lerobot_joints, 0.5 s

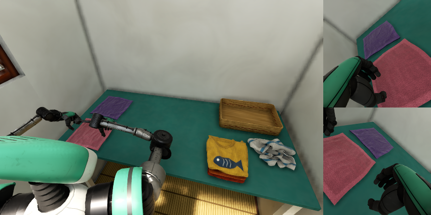R joints 84 25 -71 103 41 -92 78, 556 5 932, 3 10 -99, 99 -13 1, 36, tips 15 21 124, 21 73 125, 4 73 125, -12 73 122, -27 75 109. L joints 93 52 -79 90 74 -58 19, 638 207 934, 3 -2 -100, -93 36 -3, 37, tips 15 -21 124, 21 -72 125, 4 -73 125, -13 -73 122, -27 -75 110. Torso joints 201. Base. Camera -161 -284 1651, 78 -7 -62, -11 -99 -4
{"right_j1.pos": 83.5, "right_j2.pos": 24.8, "right_j3.pos": -70.7, "right_j4.pos": 103.1, "right_j5.pos": 41.2, "right_j6.pos": -91.6, "right_j7.pos": 77.9, "right_grip.pos": 38, "right_thumb_x.pos": 15.2, "right_thumb_y.pos": 21.3, "right_thumb_z.pos": 124.5, "right_index_x.pos": 20.7, "right_index_y.pos": 72.5, "right_index_z.pos": 125.2, "right_middle_x.pos": 4.1, "right_middle_y.pos": 72.8, "right_middle_z.pos": 125.1, "right_ring_x.pos": -12.4, "right_ring_y.pos": 72.7, "right_ring_z.pos": 121.6, "right_little_x.pos": -27.4, "right_little_y.pos": 75.2, "right_little_z.pos": 109.5, "left_j1.pos": 93.4, "left_j2.pos": 52.1, "left_j3.pos": -79.1, "left_j4.pos": 90.2, "left_j5.pos": 74.0, "left_j6.pos": -58.4, "left_j7.pos": 19.0, "left_grip.pos": 38, "left_thumb_x.pos": 15.4, "left_thumb_y.pos": -21.0, "left_thumb_z.pos": 124.3, "left_index_x.pos": 20.8, "left_index_y.pos": -72.4, "left_index_z.pos": 125.3, "left_middle_x.pos": 4.4, "left_middle_y.pos": -72.9, "left_middle_z.pos": 125.3, "left_ring_x.pos": -12.6, "left_ring_y.pos": -72.5, "left_ring_z.pos": 122.0, "left_little_x.pos": -27.5, "left_little_y.pos": -75.5, "left_little_z.pos": 109.5, "t1.pos": 201.0, "forward.pos": 0.0, "left.pos": 0.0, "turn_left.pos": 0.0}

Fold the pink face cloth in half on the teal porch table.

{"right_j1.pos": 83.6, "right_j2.pos": 24.5, "right_j3.pos": -70.8, "right_j4.pos": 102.8, "right_j5.pos": 41.1, "right_j6.pos": -91.6, "right_j7.pos": 78.0, "right_grip.pos": 38, "right_thumb_x.pos": 15.4, "right_thumb_y.pos": 21.0, "right_thumb_z.pos": 124.7, "right_index_x.pos": 20.8, "right_index_y.pos": 72.3, "right_index_z.pos": 125.1, "right_middle_x.pos": 4.1, "right_middle_y.pos": 72.7, "right_middle_z.pos": 125.1, "right_ring_x.pos": -12.4, "right_ring_y.pos": 72.6, "right_ring_z.pos": 121.6, "right_little_x.pos": -27.4, "right_little_y.pos": 75.1, "right_little_z.pos": 109.5, "left_j1.pos": 93.3, "left_j2.pos": 52.2, "left_j3.pos": -79.1, "left_j4.pos": 90.1, "left_j5.pos": 74.1, "left_j6.pos": -58.2, "left_j7.pos": 18.8, "left_grip.pos": 38, "left_thumb_x.pos": 15.5, "left_thumb_y.pos": -21.2, "left_thumb_z.pos": 124.1, "left_index_x.pos": 20.8, "left_index_y.pos": -72.3, "left_index_z.pos": 125.3, "left_middle_x.pos": 4.4, "left_middle_y.pos": -72.9, "left_middle_z.pos": 125.4, "left_ring_x.pos": -12.6, "left_ring_y.pos": -72.5, "left_ring_z.pos": 122.0, "left_little_x.pos": -27.4, "left_little_y.pos": -75.3, "left_little_z.pos": 109.5, "t1.pos": 201.0, "forward.pos": 4.0, "left.pos": 17.8, "turn_left.pos": 1.6}
